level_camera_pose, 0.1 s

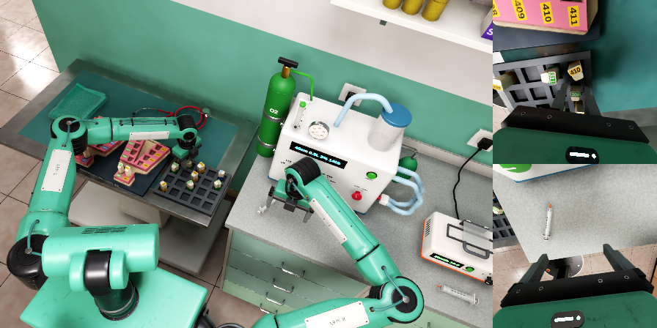R 236 992 542, 0 100 0, 93 0 -37, 110. L -103 1204 853, 0 100 -1, 64 1 77, 31. Camera 1248, 9 81 58, 99 -11 0
R559748386500600500593500463110 L474801463500600499564501577031

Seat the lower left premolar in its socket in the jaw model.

L474801463500600499564500577016
